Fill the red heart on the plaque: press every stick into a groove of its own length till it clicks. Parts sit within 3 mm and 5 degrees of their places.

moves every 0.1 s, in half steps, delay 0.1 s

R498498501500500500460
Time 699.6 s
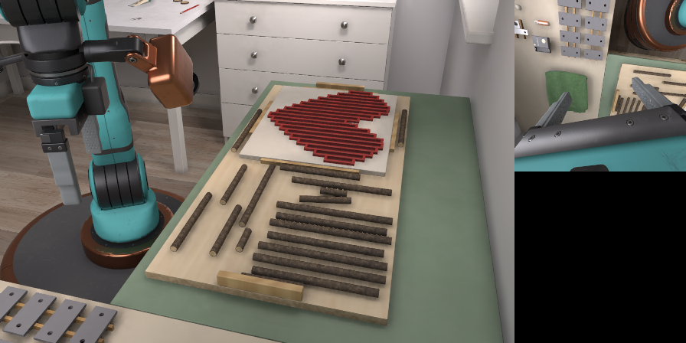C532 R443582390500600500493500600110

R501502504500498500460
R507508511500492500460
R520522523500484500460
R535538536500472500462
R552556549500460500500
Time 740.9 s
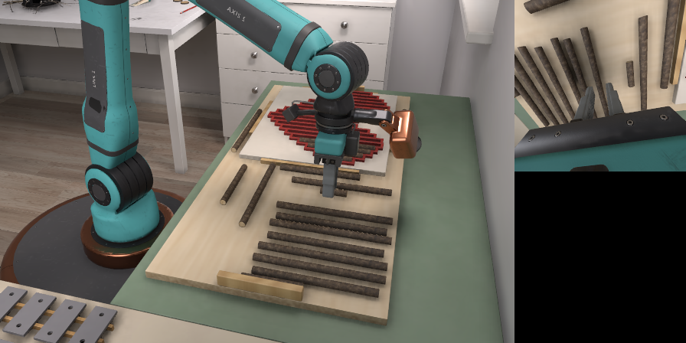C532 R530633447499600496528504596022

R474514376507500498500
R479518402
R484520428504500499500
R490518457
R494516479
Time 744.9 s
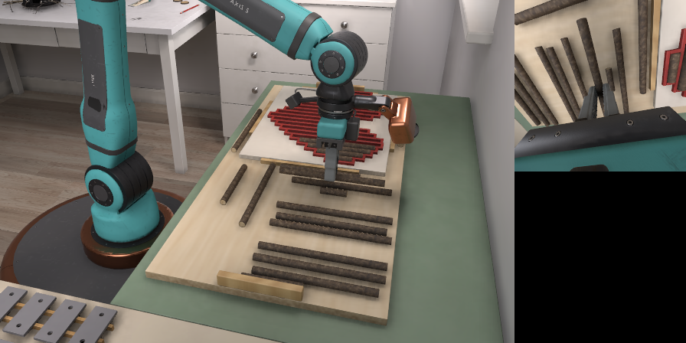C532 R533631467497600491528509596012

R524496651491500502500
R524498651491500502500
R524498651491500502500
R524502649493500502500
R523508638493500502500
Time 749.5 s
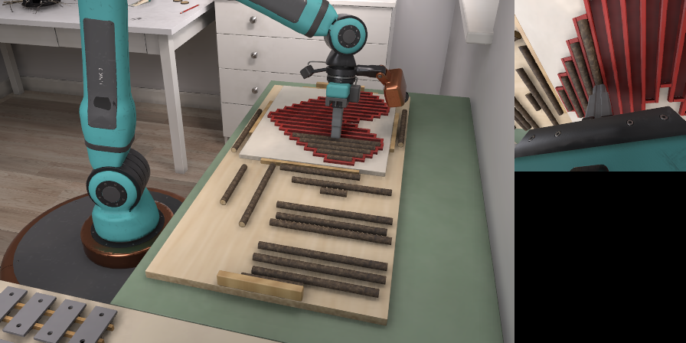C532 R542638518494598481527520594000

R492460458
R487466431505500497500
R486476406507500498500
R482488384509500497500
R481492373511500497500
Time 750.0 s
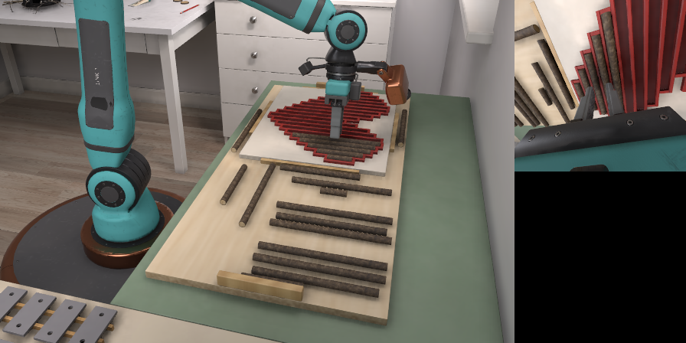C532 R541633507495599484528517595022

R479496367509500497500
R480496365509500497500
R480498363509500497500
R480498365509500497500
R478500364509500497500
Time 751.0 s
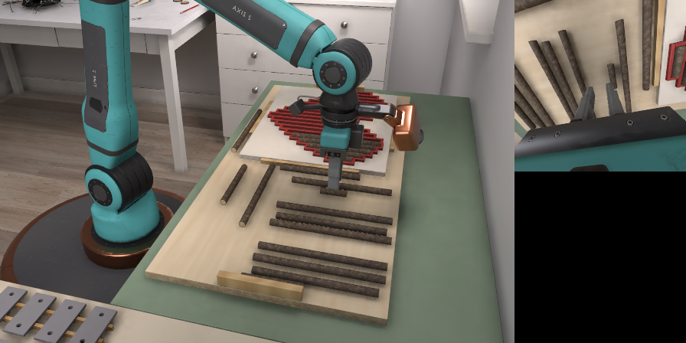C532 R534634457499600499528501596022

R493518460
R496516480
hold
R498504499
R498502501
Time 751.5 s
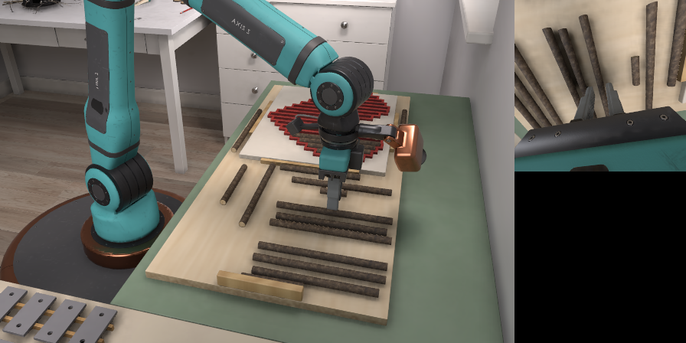C532 R533637450500600500528500596022

hold
hold
hold
hold
R499506504
R499514504
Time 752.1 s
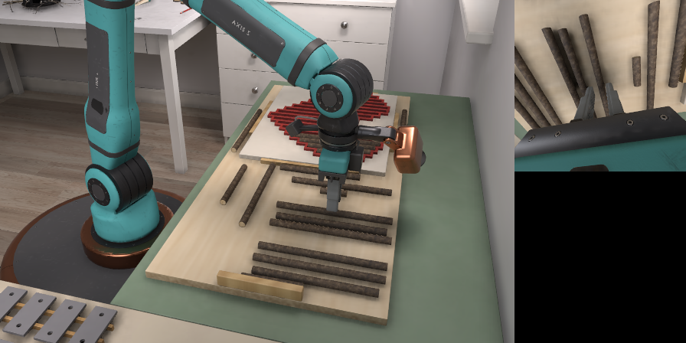C532 R533638450500600500528500596022

R499522504
R497524503
R498520501
R498514501
hold
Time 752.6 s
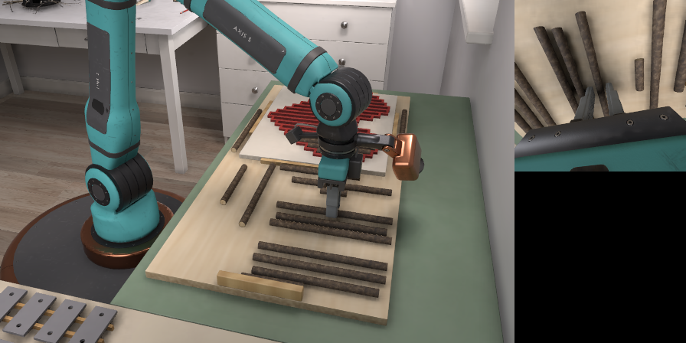C532 R533642451500600500528500596022

hold
hold
R499498502498500499478
hold
hold
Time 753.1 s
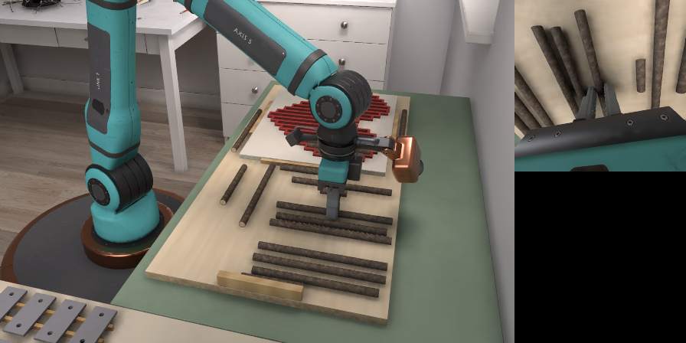C532 R533643451500600500528500596012

hold
R498498501
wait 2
R498488501
R497478503
R499460510
R501448523
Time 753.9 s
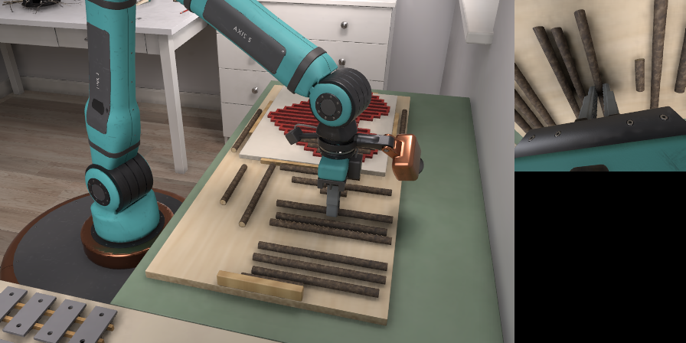C532 R532641451500600499528501596012

R503442545498500501500
R507442569496500501500
R509456597493500502500
R511470616491500502500
R514484629491500502500
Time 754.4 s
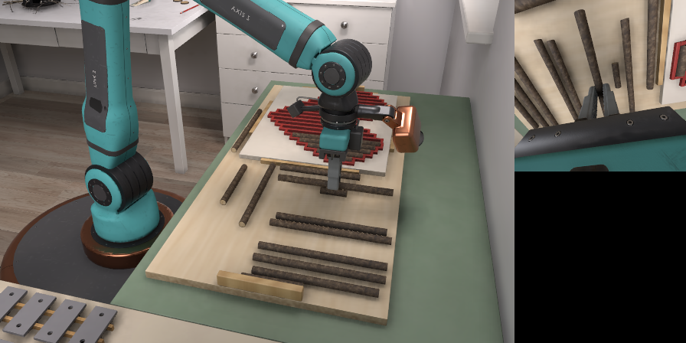C532 R534632464499600496528504596012

R514492636491500502500
R515496640491500502500
R515496640491500503500
R515496640491500503500
R513498639491500503500
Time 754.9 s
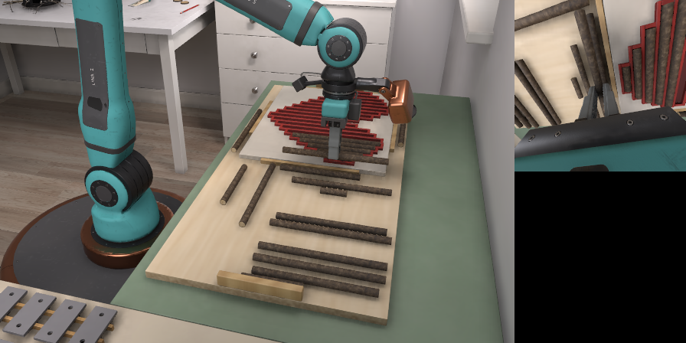C532 R537631487497599490528510595012

R513500639491500502500
R513502638491500502500
R514508629491500502500
R511514616493500502500
R508518592495500503500
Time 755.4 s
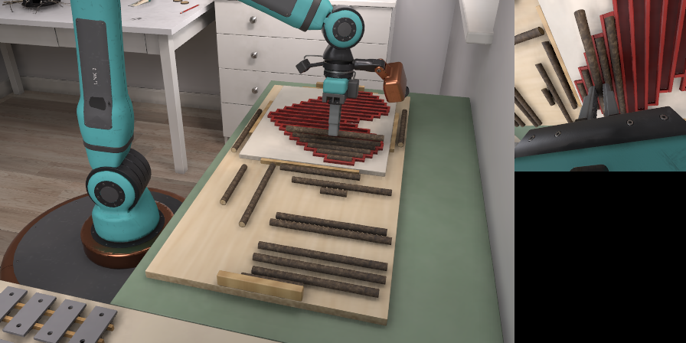C532 R540632515495598483527518594012

R507520569
R503518540498502501500
R502514521
R500510508
hold
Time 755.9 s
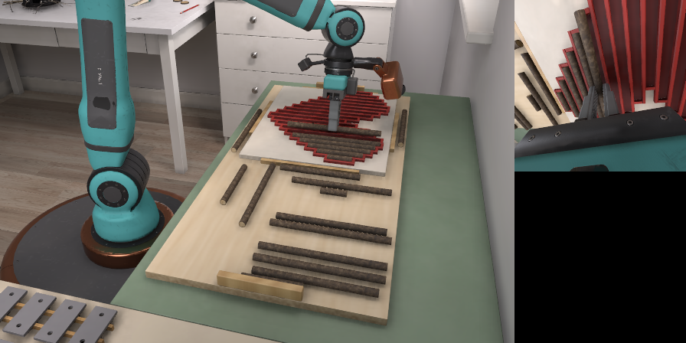C532 R541636524494598481528520594012

hold
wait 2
R498506499
R498512499
R498516499500498500500
R498512499
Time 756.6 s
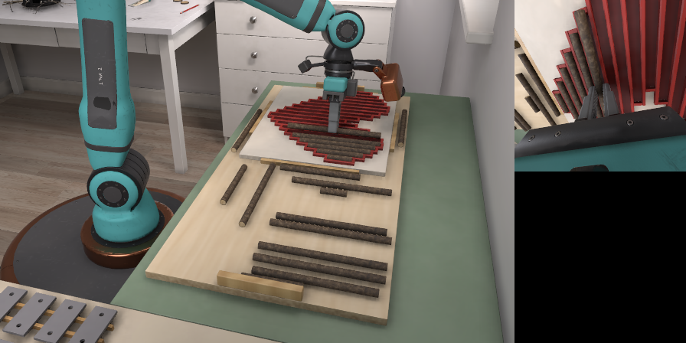C532 R541637524494598481528520594012

hold
R498502501500500500510
R498502501500500500506
hold
R498500499
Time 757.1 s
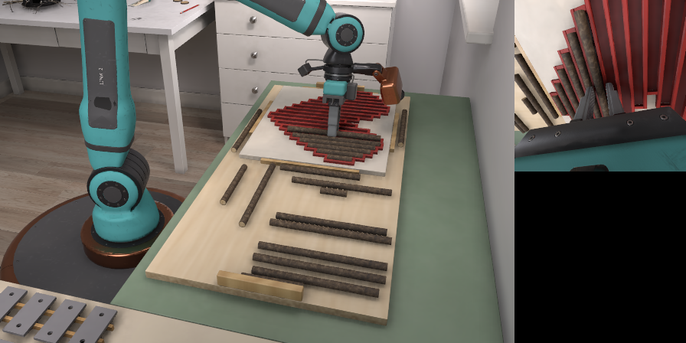C532 R541639524494598481527520594018

R498498499
R499486502
R499474504
R500470506
R499476504
hold
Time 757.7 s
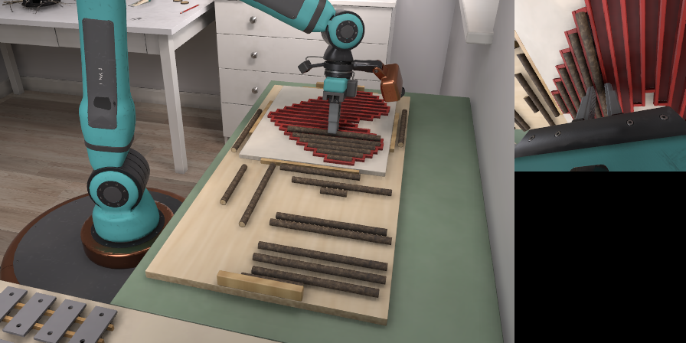C532 R541636524494598481527520594018

R499496502500500500482
R498504499
R499512498
R497520495
R495526494
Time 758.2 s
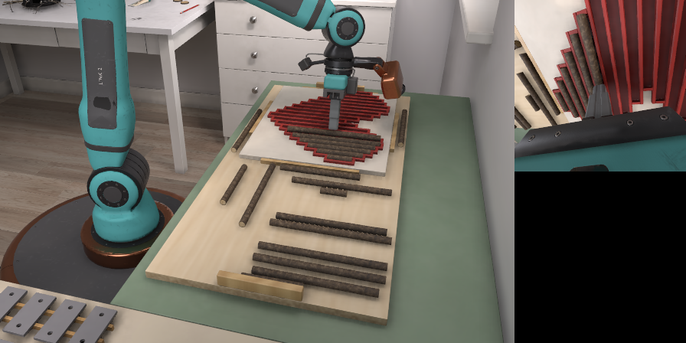C532 R542636525494598481527520594000

R495526494
R495526494
R497522495500500500500
hold
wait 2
R497514495
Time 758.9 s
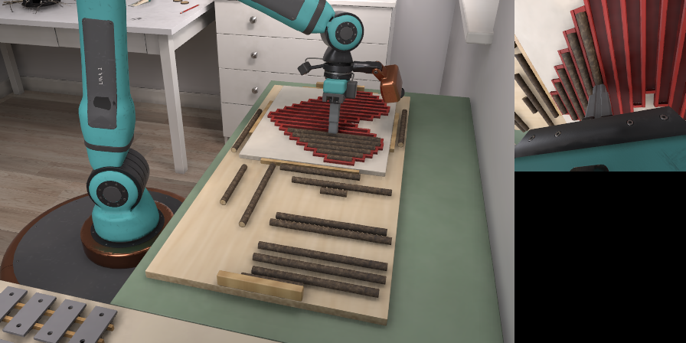C532 R542638524495598481527520594000

R497506495
R496494493
R498480487500496500500
R500468471500490500500
R505460454502480501500
R512466426504466501500
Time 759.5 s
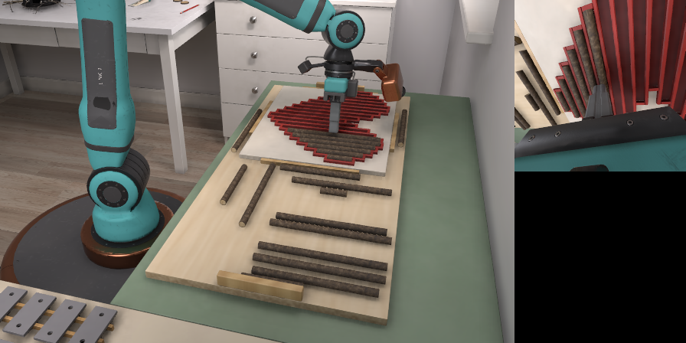C532 R542635521495598481524520595000

R519476401506454502500
R523488380507444504500
R525492366507438504500
R525496359507434504500
R526498357507434504500
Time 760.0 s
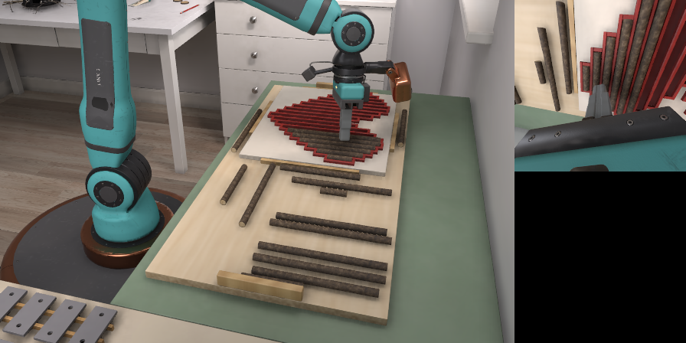C532 R546632499498599485489515598000

R526496356507434504500
R526498357507434504500
R526498356507432504500
R524498357507432504500
R526498357507432504500
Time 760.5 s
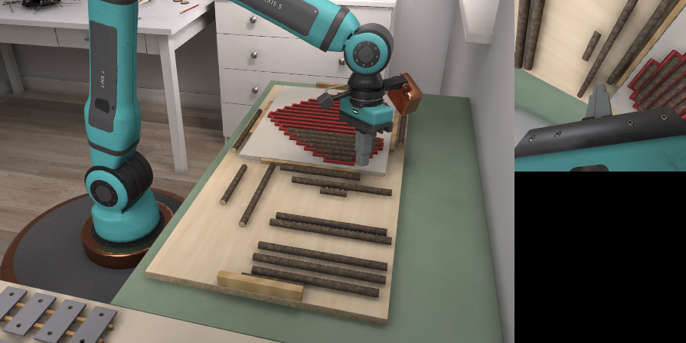C532 R551632472501600491447509584000

R526498357507432504500
R526498357507432504500
R523498359507434504500
R522500363505436504500
R521502373505440504500
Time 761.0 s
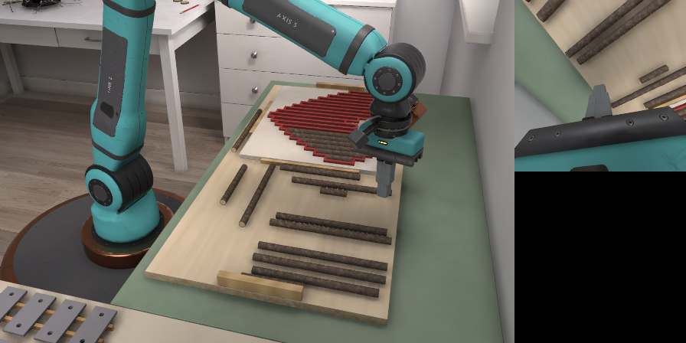C532 R556632444501600497416503553000

R518508391505448504500
R513514414503460503500
R508518444501474502500
R503520468500484500500
R502518486500492500500
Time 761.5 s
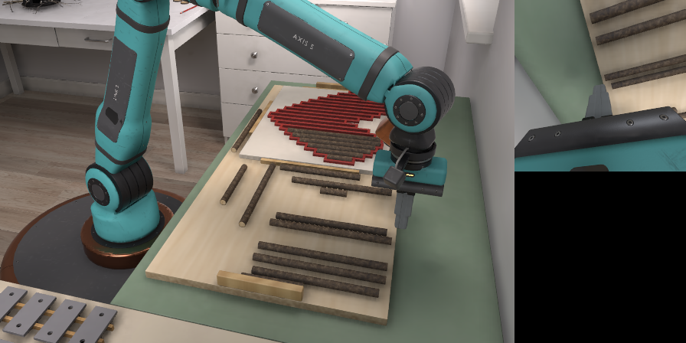C532 R559635428500600500404500530000

R499514496
R498508499
R498504501
hold
hold
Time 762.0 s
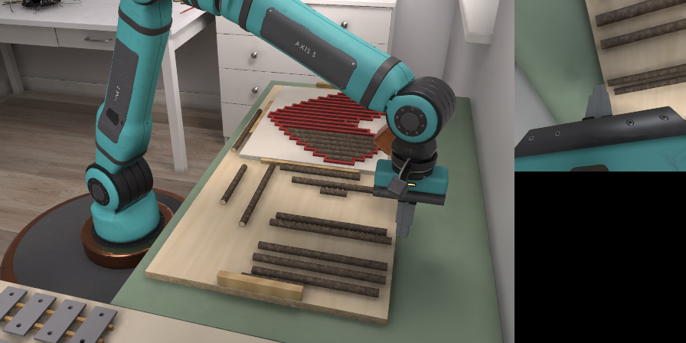C532 R559638427500600500404500528000

hold
R498508501
R498520501
R498528501
R499526502
R499520502
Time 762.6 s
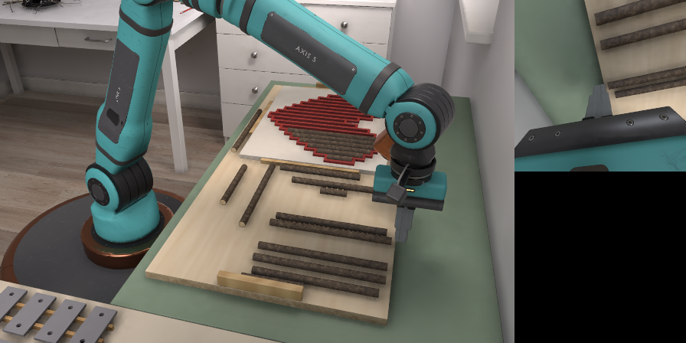C532 R559641427500600500404500528000

R498512501
R493504504
R486500506
R474496509
R466496511
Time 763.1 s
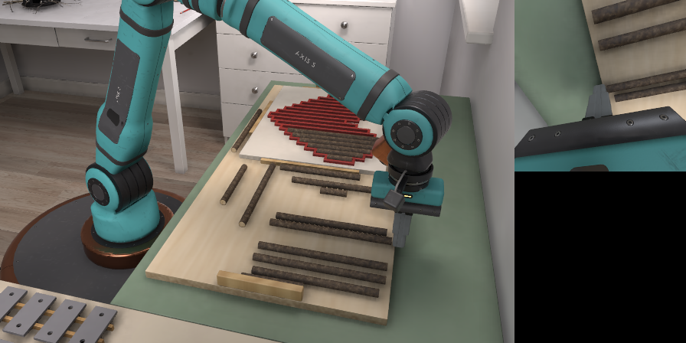C532 R558643428500600500404500528000

R459496513
R457496512
R463498512
R470498510
hold
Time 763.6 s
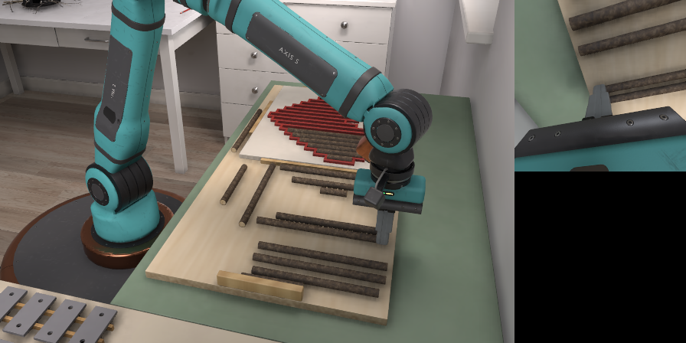C532 R551643429500600500404500528000

R491494503
R498484501
R500472500
R499466502
R499466502
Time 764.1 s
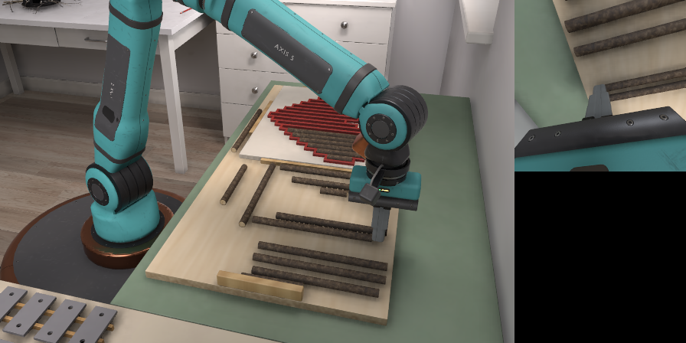C532 R550641430500600500404500528000

R499476502
hold
hold
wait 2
R498492501500502500500
R495486503500504500500
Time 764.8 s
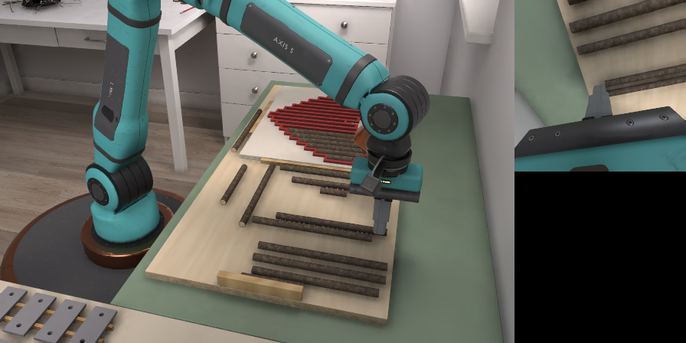C532 R550638430500600500404500528000

R484478506500514500500
R470474510500524500522
R450472514500544500500
R432472519500560500500
R415478525500574500500
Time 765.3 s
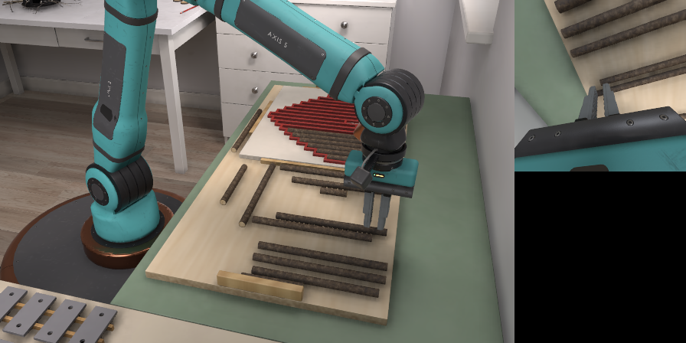C532 R546634431500600500409500542022

R406484528500584500500
R399490530500588500500
R399494530500592500500
R397496532500592500500
R397498532500592500500
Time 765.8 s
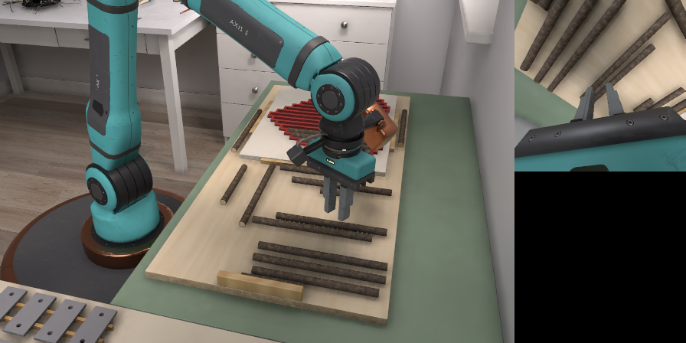C532 R528632436500600500445500584022

R395500531500592500500
R397502530500592500500
R404508528500586500500
R413514526500576500500
R431518521500560500500
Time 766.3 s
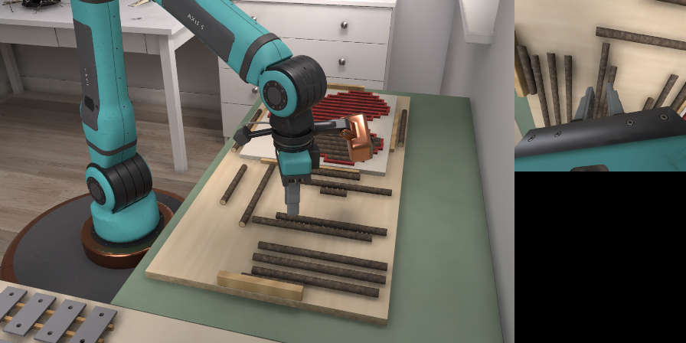C532 R511633441500600500497500600022

R447520516499546502500
R468518509499528502500
R483516508
hold
R497504503
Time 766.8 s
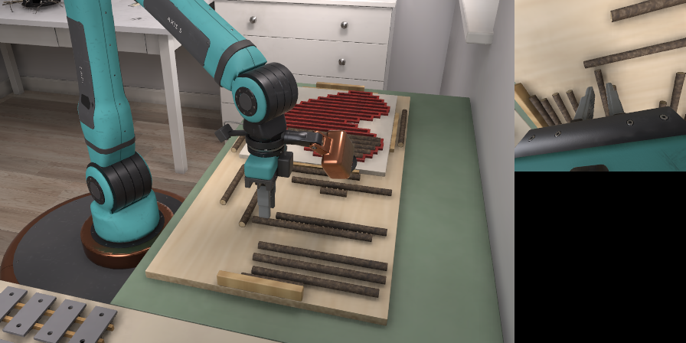C532 R501637444500600500528500596022

hold
hold
hold
R498508501
R498516501
R498524501
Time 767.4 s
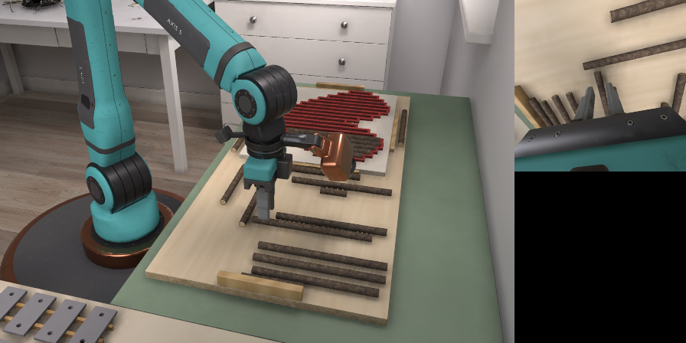C532 R501638444500600500528500596022

R497524503
R499520504
R499514502
hold
hold
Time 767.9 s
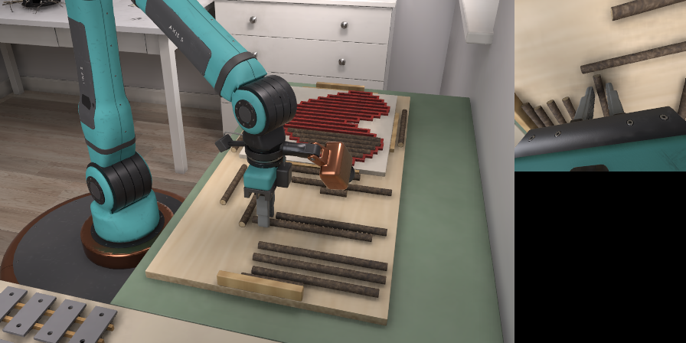C532 R501643445500600500528500596022

R498500501
R498498501498500499478
hold
hold
hold
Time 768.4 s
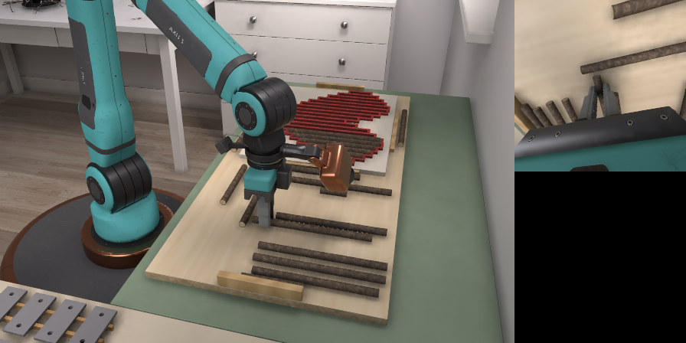C532 R501643444500600500528500596012

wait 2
R499488502
R499478504
R500462513
R501448525
R507442548498500499500
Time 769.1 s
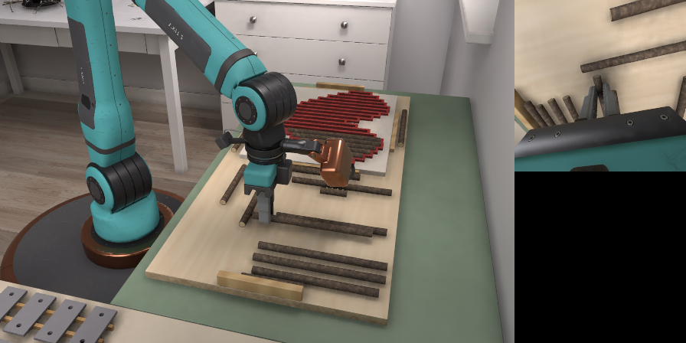C532 R501639446500600499528501596012

R513444575496500501500
R519456604494500500500
R522470628493500502500
R524484643493500502500
R524492649493500502500
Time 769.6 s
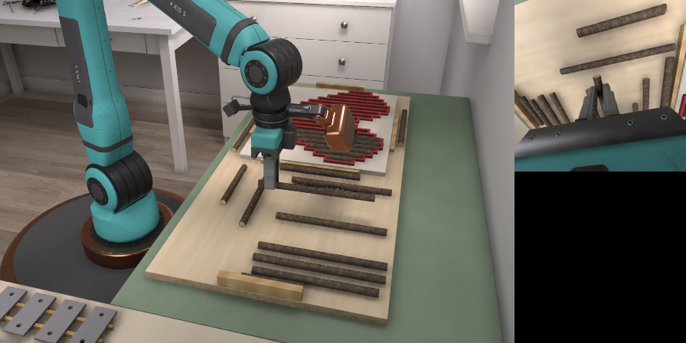C532 R505631464499600495528505596012

R526498652491500502500
R526498652491500502500
R526498652491500502500
R528498652493500502500
R528498652493500502500
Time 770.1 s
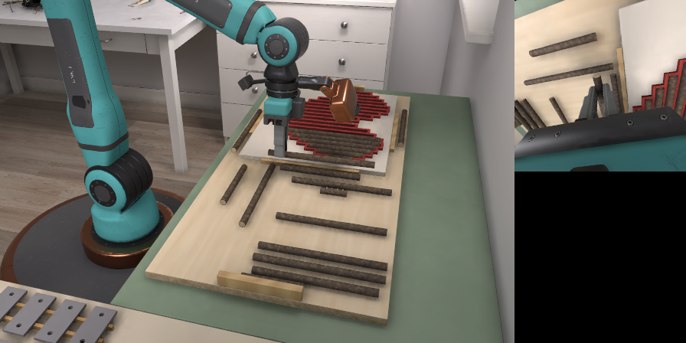C532 R510631493497599489527512595012

R527500654493502502500
R525500654493502502500
R526504652494502500500
R525508641494500500500
R522514628496500501500
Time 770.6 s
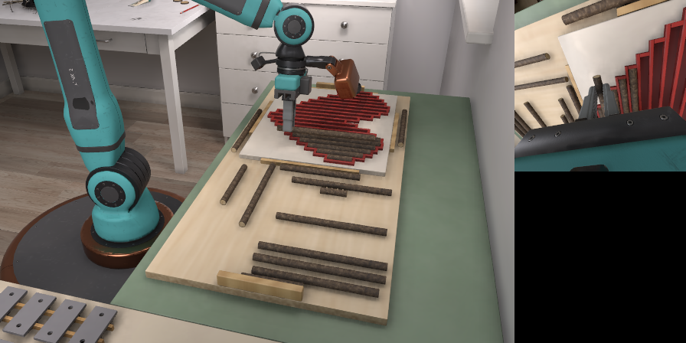C532 R516632521495598483528518594012

R518518601496500501500
R513522577498500501500
R507520546
R503516524
R500510508
